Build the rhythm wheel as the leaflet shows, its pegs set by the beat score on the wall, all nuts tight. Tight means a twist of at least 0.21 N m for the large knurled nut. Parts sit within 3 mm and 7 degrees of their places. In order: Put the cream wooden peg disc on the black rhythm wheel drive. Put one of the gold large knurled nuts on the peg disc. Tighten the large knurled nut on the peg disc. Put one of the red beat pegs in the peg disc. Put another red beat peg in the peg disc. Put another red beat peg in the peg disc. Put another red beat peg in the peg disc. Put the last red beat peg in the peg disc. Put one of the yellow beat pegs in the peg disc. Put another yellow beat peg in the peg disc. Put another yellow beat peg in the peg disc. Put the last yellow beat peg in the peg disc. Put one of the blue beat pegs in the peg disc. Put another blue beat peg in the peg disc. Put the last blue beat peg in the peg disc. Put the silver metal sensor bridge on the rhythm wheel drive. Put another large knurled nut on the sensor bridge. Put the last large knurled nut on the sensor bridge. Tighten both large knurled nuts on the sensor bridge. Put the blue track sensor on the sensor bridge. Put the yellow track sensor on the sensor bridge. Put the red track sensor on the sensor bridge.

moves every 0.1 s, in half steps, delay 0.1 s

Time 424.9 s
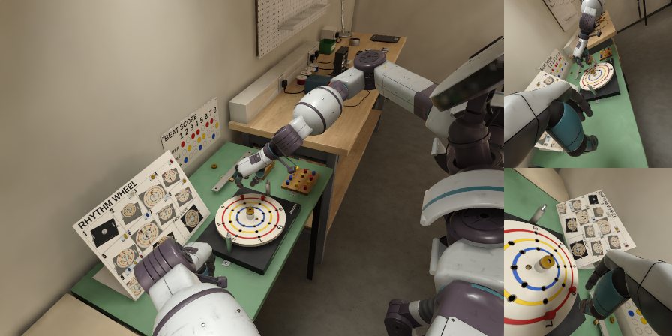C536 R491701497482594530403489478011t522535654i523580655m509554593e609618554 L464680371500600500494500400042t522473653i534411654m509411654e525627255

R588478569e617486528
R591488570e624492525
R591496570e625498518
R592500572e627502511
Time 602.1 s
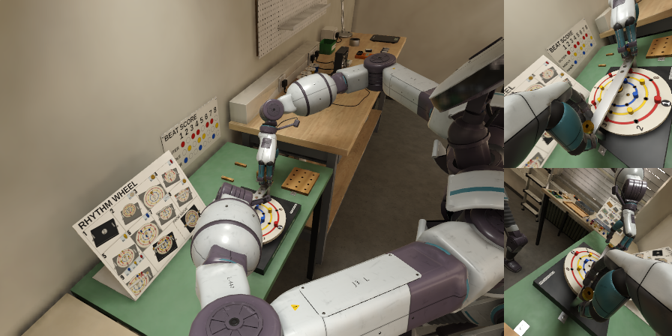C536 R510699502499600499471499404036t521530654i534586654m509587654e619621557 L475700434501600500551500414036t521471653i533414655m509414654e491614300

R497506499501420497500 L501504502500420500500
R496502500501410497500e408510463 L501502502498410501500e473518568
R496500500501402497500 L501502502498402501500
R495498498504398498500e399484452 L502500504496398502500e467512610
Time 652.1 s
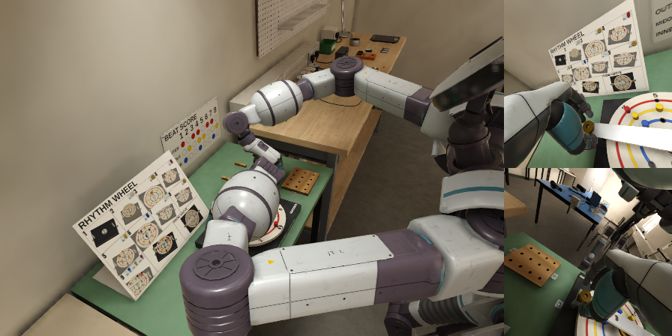C536 R510699500500600500589500454036t521530653i534586655m509587654e584618541 L475700434500600500600500510036t521470653i534414655m510414655e482619327

R491500504
hold
hold
hold
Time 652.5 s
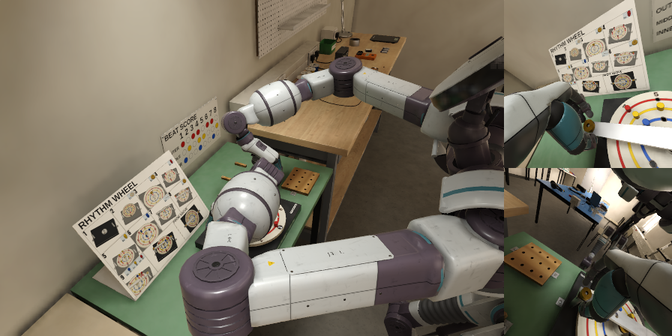C536 R508699501500600500589500454036t521530653i534586655m509587654e583618541 L475700434500600500600500510036t521470653i534414655m510414655e483619326

Rt500502500i500498500m500499501 Lt500498500i500502500m500502500
Rt500506500i500494500m500496501 L500502500t500495500i500505500m500505500
Rm500492500 Li500505500
Rt500505500i500494500m500494500 Lt500496500i500505500m500505500
Rt500505500i500497500m500494500 Lt500496500i500505500m500505500
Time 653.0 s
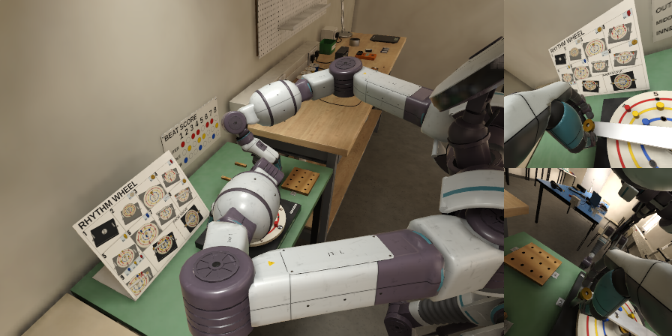C536 R508699501500600500589500453026t521535653i534582655m509581655e583618541 L475701434500600500600500510027t522466653i534419655m510419655e483620326

Rt500505500i500499500m500496500 Li500505500m500505500
R500500500t500503499i499497499m500498499 L500500500t500496500i500506500m499500500
Rt501510496i499493497m500495497 Lt500496500i500500499
Rt501514495i498490497m500493496 Lt500495499i499504499m499505499
Rt502517494i498489497m500492496 Lt501484495i498509497m500510496
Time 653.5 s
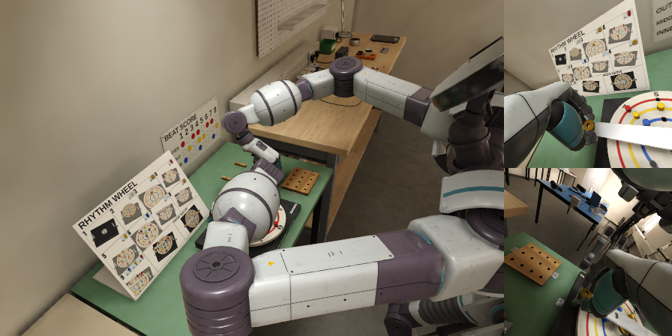C536 R509699501500600500589500453017t522541652i534579654m509577654e583618541 L475701434500600500600500510021t522462653i534422655m509420655e483619326

R500500500500506500500t502519494i498488497m499491496 L500500500500504500500t501483495i498511497m500511496
R500500500500538500500t502515495i499490497m499492497e523500514 L500500500500532500500t502482494i498512497m500511496e507490466
R501500502501574502500t502516495i499489497m499491497 L502500499500562500500t502479493i498513496m499512495
R503502501501596502500t502517495i498489497e570506542 L501498497500580500500t502477492e522486414
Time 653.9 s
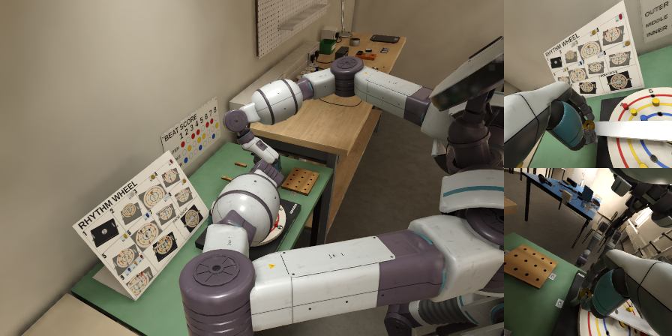C536 R509698501500600500579500439014t521543651i534578654m508576653e585618542 L475701434500600499600500496018t522461653i534423655m509423655e483619324

R503504503498600501500t502512496 L501500497502582499500t502474491i498514495m499513494
R503506503498600501500i498493498m500495498e589502544 L500500500502584499500t501472489i497516494m499514494e526490419
R503508503498600501500t502508497m500494497 L500498500502578499500i497517494
R503508503499600503500e600490540 L500498500502552499500
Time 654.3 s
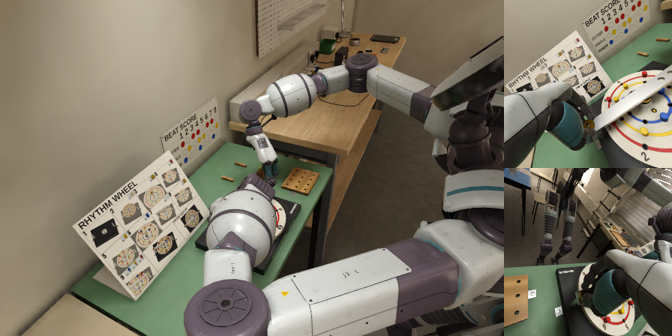C536 R509698501501600501523501403005t520548650i534573653m508574653e600619550 L475701433499600499582500442017t524460653i534422655m508424654e488617308

R506508504499600503500t504507498i499497499m500496498e597486534 Lt498472489
R506508504499596503500t505504499i499499500m500497499e595478529
R508510503499594503500t505502500i499501500m500498499e586472522
R505510502499582503500t505500500e565466514 Lt496473489i498520493m500511495
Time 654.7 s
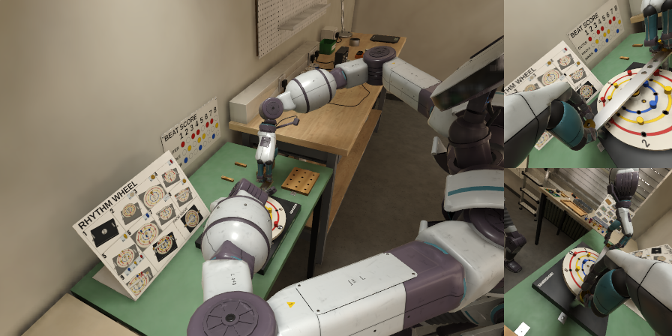C536 R510697501501600501456501410004t518549650i533571653m508575653e618615557 L475701433499600500572500431017t526460653i533420655m508425654e490616303

R503510503499570503500m500497499e542460506
R503512503501562502500t504501500i500501501 Le500498500
R504512505501558502500t503504499i500500501m500495498e519456498 Lt495473490
R505512502501554502500t504507498i500498500m500493497e514470498
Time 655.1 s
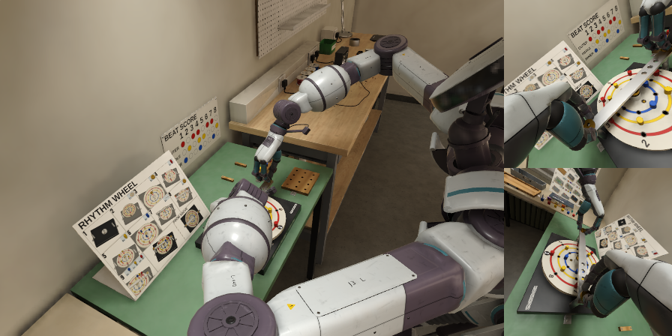C536 R510697501501600500419501441006t520548650i533571652m509577654e627606558 L475701433500600500572500431017t526460652i533420655m508425654e490617302

R505512502501554502500t502505499i500499500m500494498e511486500
R505512502502552499500t503505499 Lt494473489
R505512502502554499500t504503499
R503512503502558499500t504501500i499501500m500494498
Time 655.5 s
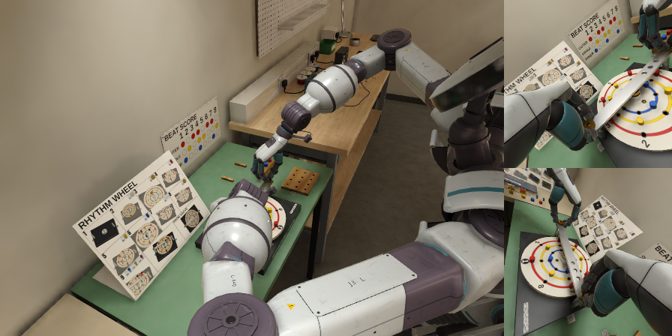C536 R510697500500600499404500473004t519550650i533571653m509578654e629601557 L475701433499600500572501431017t525460653i533420655m508425654e490617302

R503510503503562501500t504499500m500495498
R502510504503568501500t504498501i500502501e477522501
R501510506503582501500t504497501i500503501m499495498e458518494 Le500494500
R502510504502592499500t501494502i500505501m499497499e436514488
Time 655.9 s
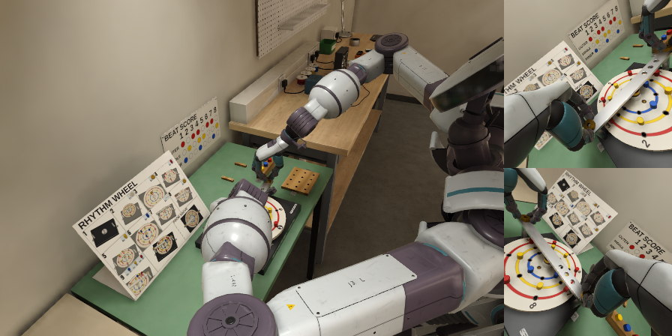C536 R510697500500600500402500517006t521548650i533571653m510578654e627604558 L475701433499600500572501431016t519459652i534420655m508425654e490617302

R502510499502598499500i500504501e409510476 Lt501475491
R501510497502600499500t501496502e398506470
R501510497504600498500t501499501i500502501e390508462
R502510499506600498500t501498500i500503501e390510458
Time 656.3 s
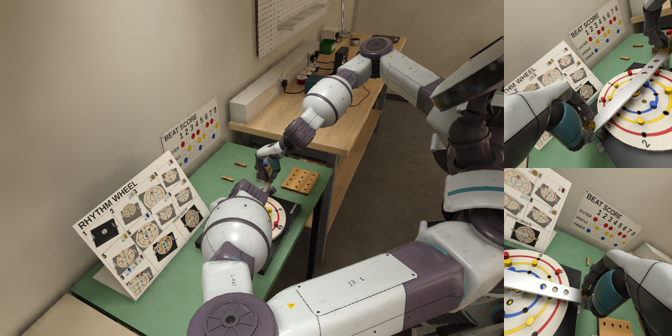C536 R510697500499600498435501576012t521543652i533573653m509579654e612606554 L475701433500600500572501431016t519459652i534421655m508425654e490616302

R501508497503600497500t500501500i500499500m500496500e396518456
R499506498503588497500t501501500e413524459
R502506499503552497500i500500501 Lt502474491i498520493m500510496
R504506498503520497500
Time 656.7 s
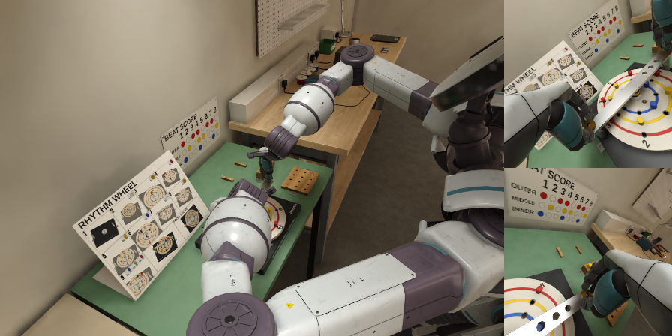C536 R509698500498600499492501600012t521543652i533573653m509579655e594609546 L475701433500600500572500431016t519459652i534421655m508426654e490616302

Ri500502501m500495498
hold
Ri500501500m500497499 Lt502483494i498513496m500506497
Rm500499500 Lt500496499i500503499m500501499
Rt500499500m500501500 Lt500501500i500499500m500499500
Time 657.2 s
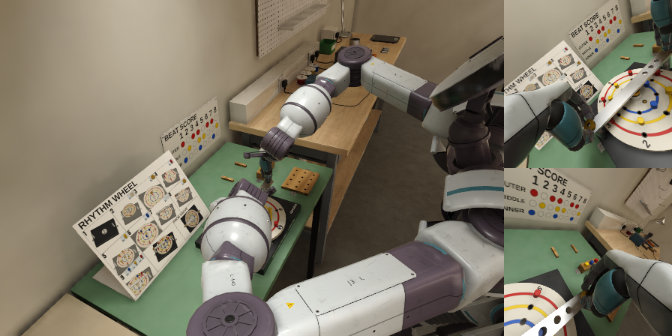C536 R509698500499600500496500600011t522544652i533572653m509578655e591610545 L475701433499600500572500431016t519460652i534421655m508426654e490616302

hold
Rt500498500i500502500m500501500 Lt500501500i500499500
Rt500498500m500502500 Li500499500m500500499
Rt500496500i500505500m500504500 Lt500503500i500496500m500497500
Rt500491501i500512501m499508500 Lt501508500i500494499m500491499
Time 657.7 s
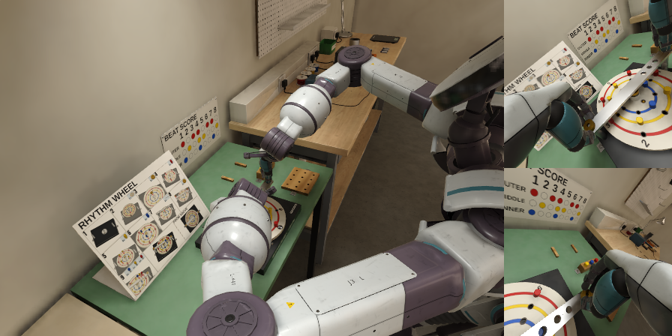C536 R509698499499600500496500600015t521542652i534573653m509581655e591610545 L475701433500600500572500430021t519462652i534419655m508423654e490616303

Rt500490501i500516502m499508500 Lt502509501m501489500
Rt500492501i500516502m500503500 Lt502506501i499497500
Rt500495501i500505501 Lm501497500
Ri500499500 Lm500501500
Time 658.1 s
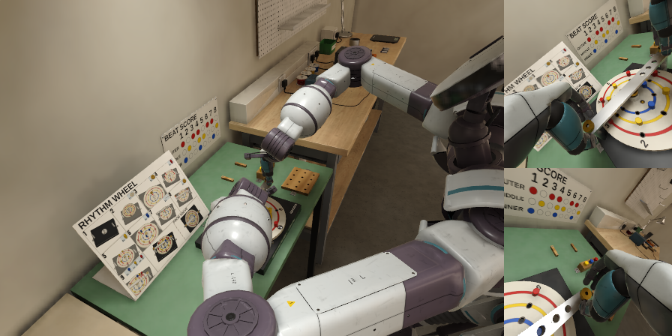C536 R510698500500600500496500600036t521532653i534590655m509588655e591610545 L475700433500600500572500430037t521470653i534413655m509412654e490616303

R500502500500490500500i500496500 L499500498500490500500i500501500
R503502501499458498500e533486516 L500502500500462500500e489500524
R503502503499426498500 L503502501500434500500
R504498505498412501500e584482538 L504500505500420500500
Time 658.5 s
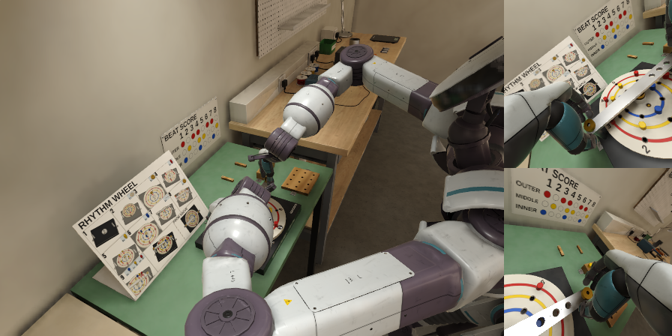C536 R509699499501600500478500597036t521530654i534587655m509587655e593610546 L475701433500600500582500443037t521471653i534414655m509414654e489616304

R506500504498410501500 L502498506500418500500e475508583
R504500505498408501500 L500498504498418501500
R503500503498408501500e599498533 L498500501498426501500
R503502503496410502500 L500504500496456502500e487506556
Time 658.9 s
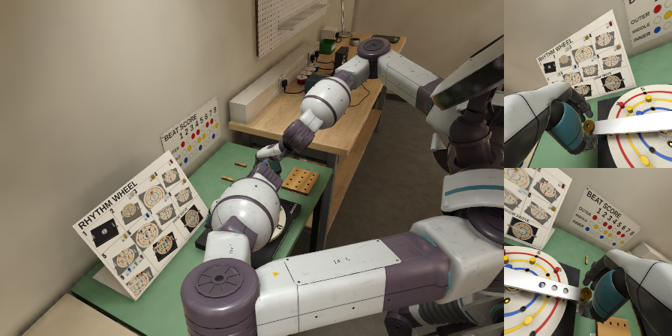C536 R510699500501600501424500565036t521530654i534586655m509587655e610606553 L475700434501600501600499497036t521471653i534414655m509414654e484618319

R502498504496420502500 L500500500496484502500
R499494503497452503500 L500496500
R501500502496482502500
hold
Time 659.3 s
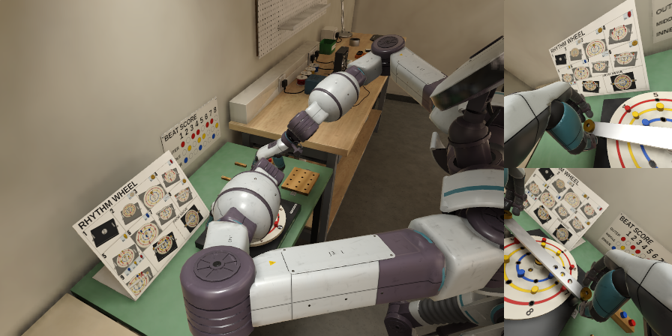C536 R511698500500600501403500525036t521530654i534586655m509587655e624606557 L475700434500600500600500510036t521471653i534414655m509414654e483619325

hold
R500500500
hold
hold
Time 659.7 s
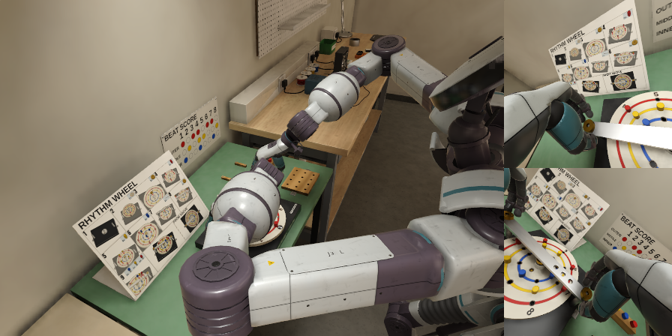C536 R510698500500600500403500525036t521530654i534586655m509587655e625606558 L475701434500600500600500510036t521470653i534414655m509414654e483619326

hold
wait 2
R500502500
R499502498
hold
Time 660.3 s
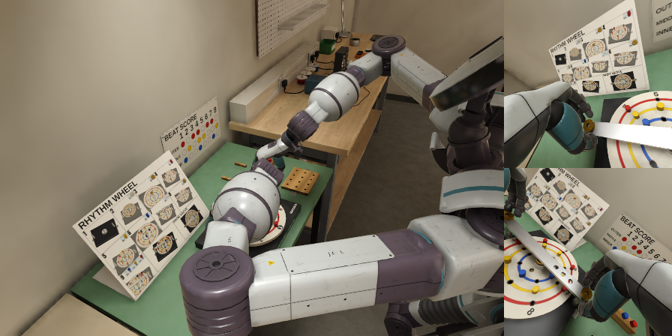C536 R510698500500600500403500525036t521530654i534586655m509587655e625606558 L475701434500600500600500510036t521471653i534414655m509414654e483619326

hold
hold
Lt501497500i500504500m500502501
Lt501494500i500507500m500504501
Lm500505500
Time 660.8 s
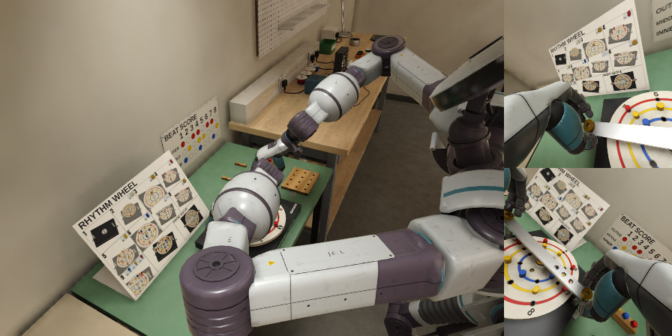C536 R510699500500600500403500525036t521530654i534586655m509587655e625606557 L475701434500600500600500510035t521470653i534414655m509414654e483619326

Lt500495500i500507500m500506500
Lt500495500i500504500m500506500
Lt500495500i500501500m500505500
Lt500495500i500501499m500506500
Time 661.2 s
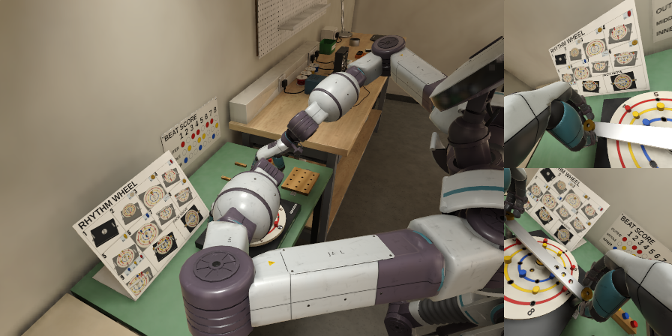C536 R510699500500600500403500525036t521530654i534586655m509587655e625606557 L475701434500600500600500510022t522463654i534421656m509421655e483619326

Lt500497499i500505499m500502499
Lt501486496i499511497m500507497
Lt502477491i498516495m499511494
L500500500500508500500t502475491i497516495m499512494
R498502501 L500500500500538500500i497515495
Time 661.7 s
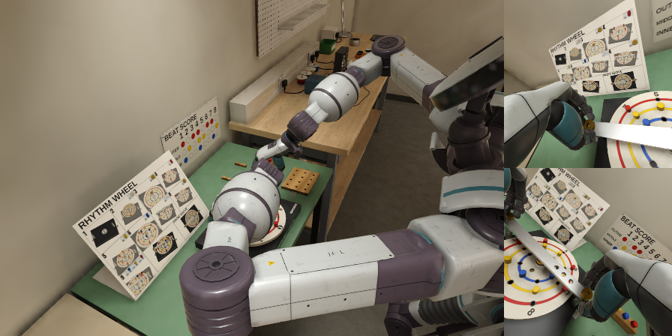C536 R510699500500600500403500525036t521530654i534586655m509587655e625606557 L475701434500600500600500509017t521460653i535423655m509424654e483619326

R498504501 L502500499500566500500t503476492i497515495m500512495e517490427
R500504500 L501500497500580500500
L499500498502582499500t501474491i497516495e526490419
L500500500502584499500t498472489i497518494m500511495
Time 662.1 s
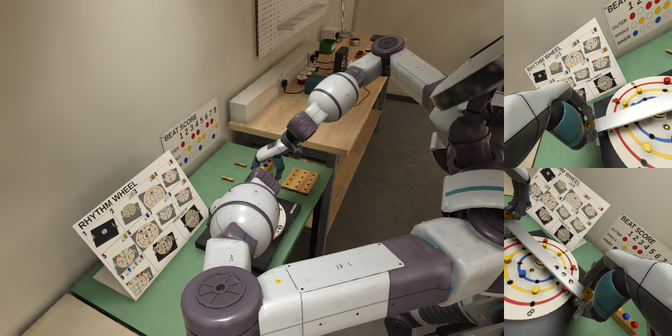C536 R510699500500600500403500525036t521530654i534586655m509587655e625606557 L475701433500600499594500465014t527459653i535423655m508426653e485618315

L503498501502574499500t496471489e523488438
L503498501502544499500t494472489i496520493
L503498503502518499500t490473489m500508496
hold
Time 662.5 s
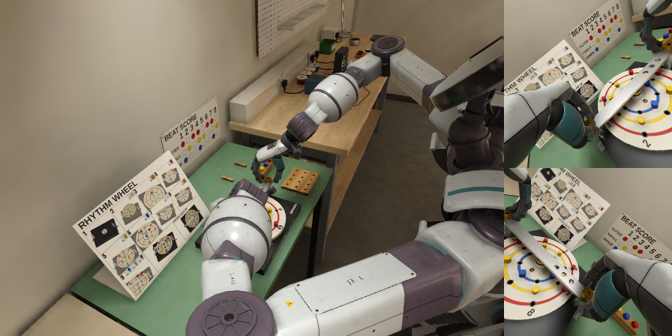C536 R510699500500600500403500525036t521530654i534586655m509587655e625607557 L475701432499600500573500431012t532458653i534421656m508429652e489616303

Lt488473489i497522492m500506497
L504498505
Lt486473489m501506497
hold
R503498501 Lt485473489
hold
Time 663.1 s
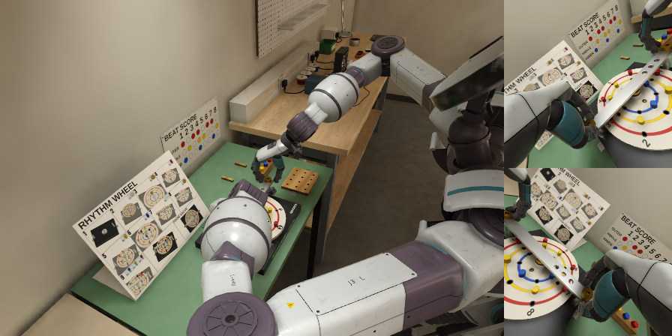C536 R510699500500600500403500525036t521530654i534586655m509587655e625606557 L475701433499600500572500431012t532458653i534421656m508429653e490616302

Lt483473488
hold
Rt500502500i500499500m500498500
Rt500505500i500495500m500495500 Lt482473488m501506497
Rt500506500i500494500m500494500
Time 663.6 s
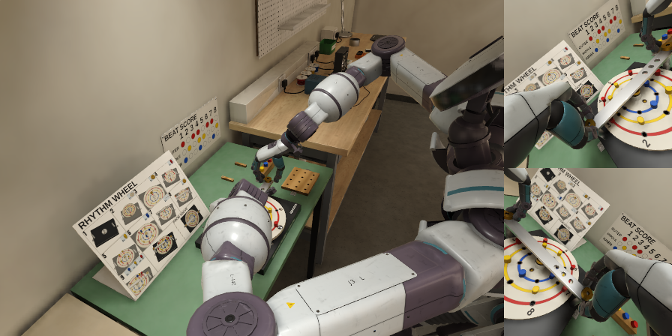C536 R510699500500600500403500525035t521531654i534586655m509586655e625606558 L475701433499600500573500431013t530458653i534421656m508429653e490616302

Rt500506500i500494500m500494500
Rt500505500i500494500m500494500
Rt500505500i500494500m500499500
Rt500505499i500499499m500500499 Lm501505498
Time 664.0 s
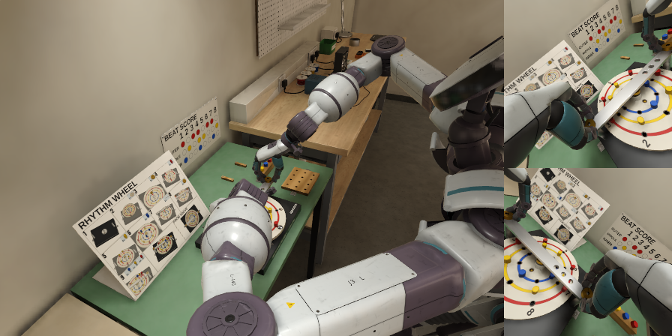C536 R510699500500600500403500525021t521538654i534579655m509580655e625606558 L475701433499600500573500431014t529459653i534421656m508429653e490616302

Rt500502499i500497499m500497499
Rt501513496i499492498m499491497
Rt502522493i498486496m499486495
Rt503529489i497483494m499484493
R501500502500512500500t503530488m499484493
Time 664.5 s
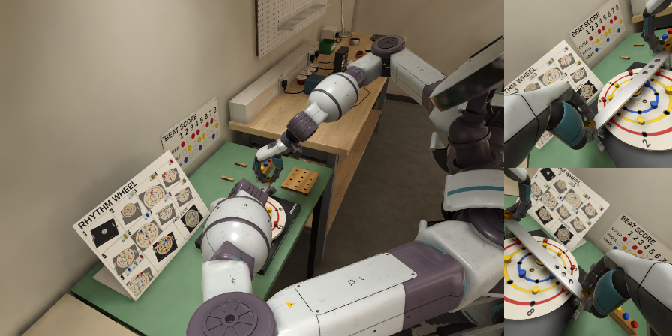C536 R510699500500600500403500525017t521541653i534577655m509578655e625606558 L475701433499600500573500431014t528459653i534421656m508429653e490616302

R501500502500528500500
R500500500500538500500t504529489m499485494e472502495
R501500502503540501500
R501500502502542499500
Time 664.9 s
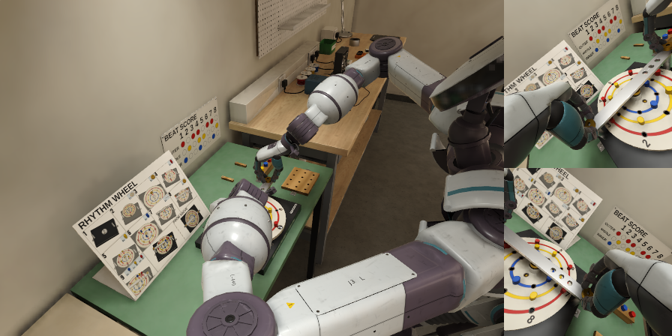C536 R510699500500600499408500540015t519542653i534576654m508578654e622607557 L475701433499600500573500431014t528459653i534421656m508429653e490616302

R502502504502542499500e458502488
R502502504500542500500t510529489i497486495
R503502503502542499500e454498485
R504502505502544499500t514529489m499482492
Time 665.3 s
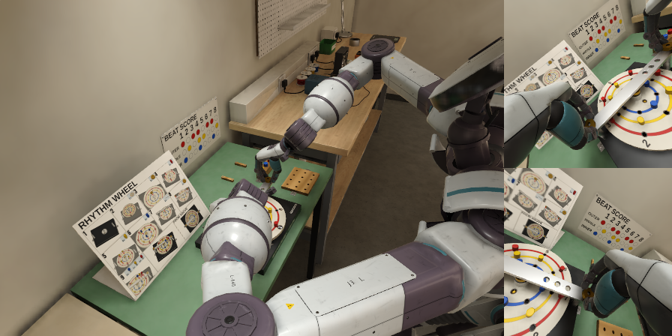C536 R510699499500600500423500564014t514542652i535574654m509579655e614608555 L475701433499600500573500431014t528459653i534421656m508429653e490616302

R504502505502544499500
R504502505500544500500e458502483
R504504505501544497500
R504500505501532497500t516529489
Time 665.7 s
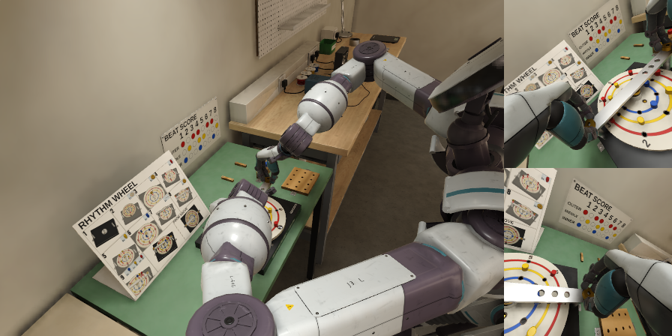C536 R509700499499600500444500583014t514542652i535574654m508579655e606609552 L475701432499600500573500431014t528459653i534421656m508429653e490616302

R506498504501518497500
Rt519529489i496487495
hold
hold
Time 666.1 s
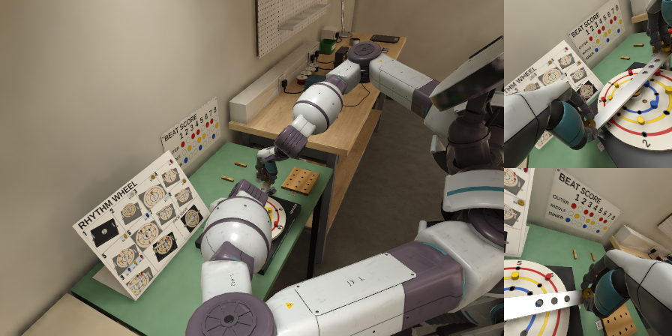C536 R509700499500600500456500590014t513542652i535574654m508580655e601609550 L475701433499600500573500431014t528459653i534421656m508429653e490616302

R506496504t514520494i497491497m500487495 Lt493482494i499514496m501503499
Rt503505499i499498499m500497499 Lt497496499i500503499m500501500
Rt500499500i500501500m500501500 Lt500501500i500499500m500499500
hold
Rt500500499m500502500 Lt498500500i499499500m500498500
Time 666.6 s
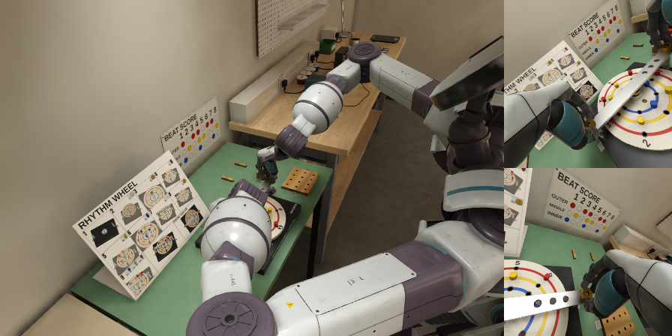C536 R510699500500600500456500590018t513540652i536577654m509580655e601609550 L475701433499600500572500431016t530461653i534420656m508429653e490616302

R503500501t500499500i500499500 Lt498501500i500499500m500498500
Rt500496500i500502499m500504500 Lt498503500i500496500m501495500
Rt503490501i499507500m500506500 Lt496508500i500494499m501487501
Rt506488501i498512500m500509500 Lt494512500i500492499m502481501
Rt506491501i498511500m500506499 Lt494509500i500495499m502481501
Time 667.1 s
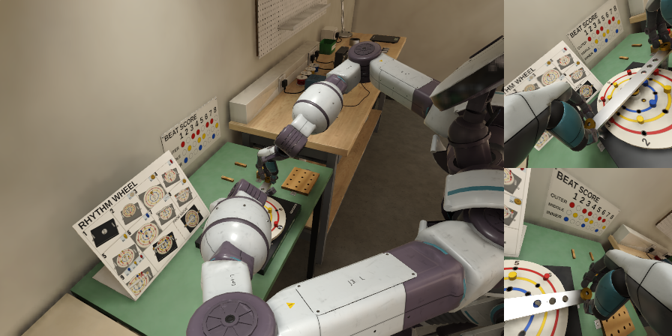C536 R510699500500600500457500590025t514536652i536580654m509584655e601609550 L475701433500600500571500430024t528464653i534416656m508424653e490616302

Rt505496500i499505500m500502499 Lt496504500m501492500
Rt503499500i499500500 Li500501500m500500501
Rm500499500 Lt499500500m500504500
hold
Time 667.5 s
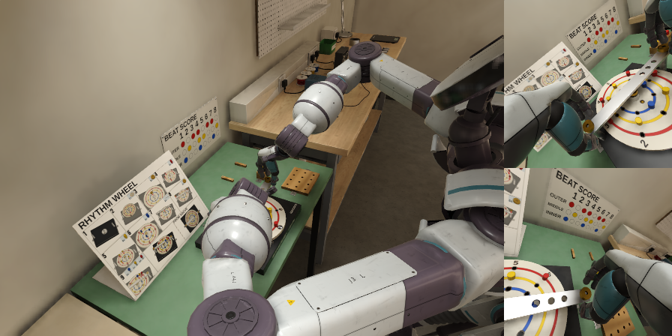C536 R510699500500600500457500590041t520528653i534589654m509589654e601609550 L475701433500600500571500430042t522472653i534411655m509408654e490616303

R500496500 L500498500
R500488500 L500494500
R500480500 L500488500
R500470500e507480501 L500480500
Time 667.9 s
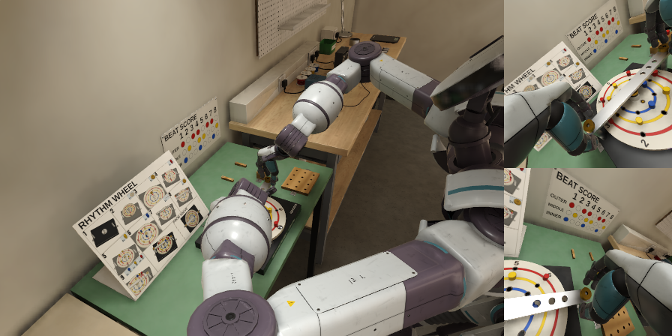C536 R510698500500600500457500590040t521528653i534588654m509589654e601608550 L475700433500600500571500430040t522472653i534412655m509411654e490615302

R500464500e510474502 L499472494
R500460500 L497464477500506500500
R502466499 L493462457500512500500
L487466440500522500500
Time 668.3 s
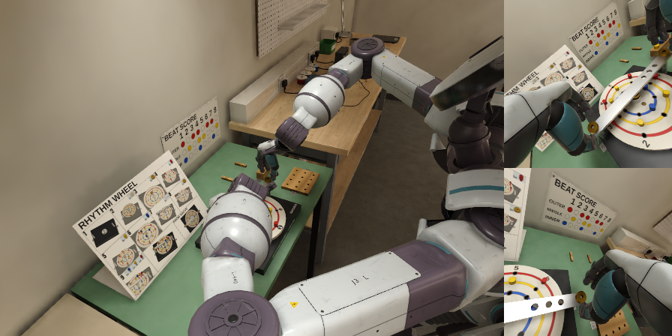C536 R510692500500600500457500590040t521528653i534588654m509589654e603604550 L475695432500600500570500429040t522472653i534412655m509411654e491613300

R499494498500500500500 L484472428500530500500e546488415
L483478420499536498500e552490412
L481478415499538498500e556496413
L480482413499538498500e556504417
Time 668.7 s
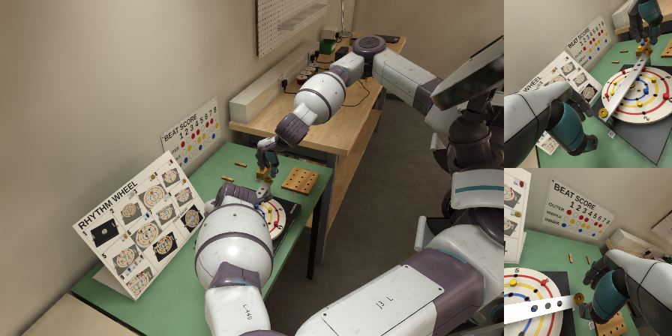C536 R510689500500600500457500590040t521528653i534588654m509589654e603603550 L472689418499600500555500417040t522472653i534412655m509411654e500611284

L480480413502538499500
L482484412499540498500
L479484411499540498500
L480486413499540498500
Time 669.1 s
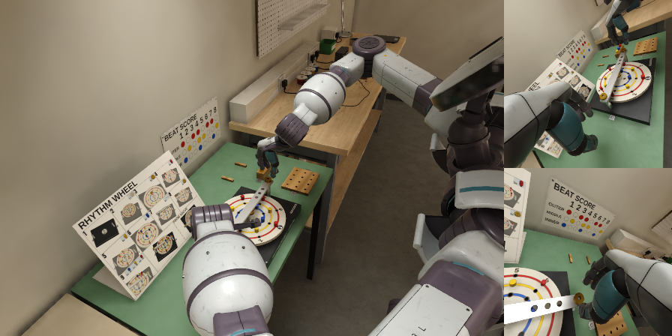C536 R510689500500600500457500590040t521528653i534588654m509589654e603604550 L469685400499600500531501405040t522472653i534412655m509411654e511613268

L481486415499538498500
L483488420499536498500e529504470
L484490428497530499500
L485492439497522499500
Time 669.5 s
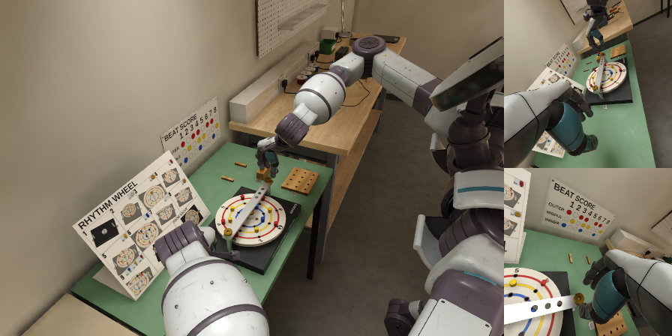C536 R510689500500600500457500590040t521528653i534588654m509589654e603604550 L465682383499600501504501400040t522472653i534412655m509411654e519616260

L489496450497514497500
L492496466
L495496483499502498500
L497500493
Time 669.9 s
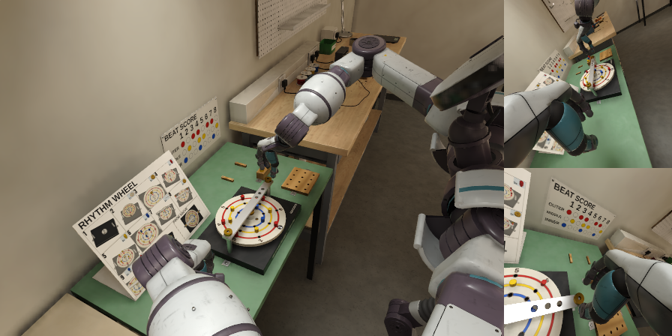C536 R510689500500600500457500590040t521528653i534588654m509589654e603603550 L463681373500600500493500400040t522472653i534412655m509411654e523617257

hold
hold
hold
Ri500501500
Rt500494501i499508502m500492496
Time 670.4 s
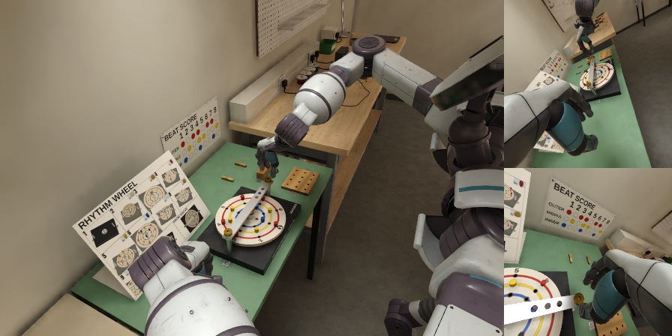C536 R510689500500600500457500590040t521528653i534588654m509589654e603603550 L462681372500600500493500400040t522472653i534412655m509411654e523617256

Rt500480503i495520503m499478481
Rt501469501i492532500m499466456
Rt501467498i493531497m500476453
Rt501476496i493521495m501489461
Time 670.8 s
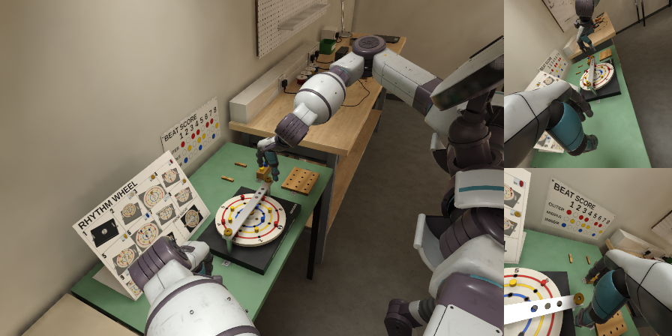C536 R510689500500600500457500590062t521504655i528614657m507559623e603603550 L462681372500600500493500400040t522472653i534412655m509411654e523617256

Rt500487497i495510497m501498483
Rm500498492
Rm500500496
hold
